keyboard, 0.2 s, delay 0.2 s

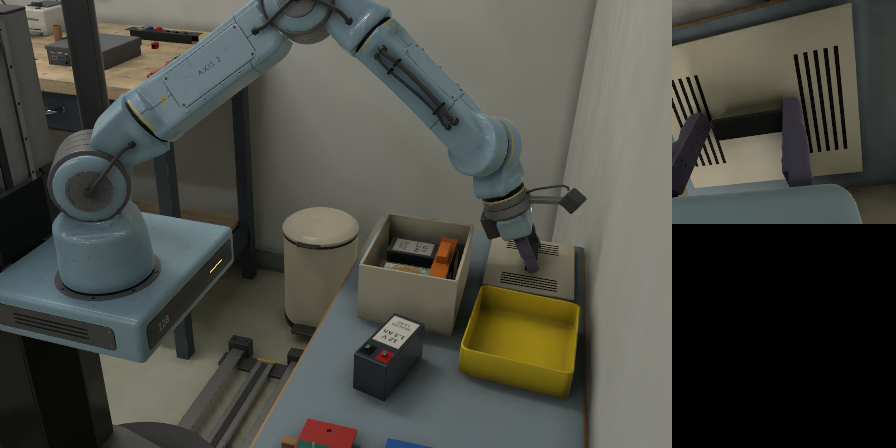R 297 517 863, 44 89 -14, -30 -1 -95, 62. Camera 544, 1 47 88, 100 -1 0

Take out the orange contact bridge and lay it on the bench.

> a2 r13 s2 x1
